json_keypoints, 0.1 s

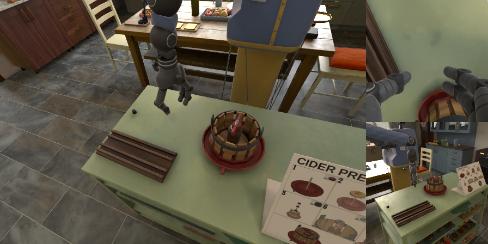R 729 -219 165, 1 1 -100, -93 38 -1, 58, tips 0 -41 177, 15 40 178, -15 40 178. Camera 1145 64 652, -55 -34 -77, -43 90 -9
{"arm": {"points": [727.6, -219.9, 284.7, 765.2, -233.9, 165.1, 692.8, -204.2, 164.4], "thumb": [0.0, -41.0, 176.7], "index": [15.2, 39.7, 177.8], "middle": [-15.2, 39.9, 178.1]}}

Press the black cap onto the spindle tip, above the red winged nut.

{"arm": {"points": [725.2, -273.1, 269.2, 760.7, -290.8, 149.4, 691.2, -255.6, 148.9], "thumb": [0.0, -40.9, 176.7], "index": [15.2, 40.2, 177.8], "middle": [-15.2, 40.0, 178.0]}}
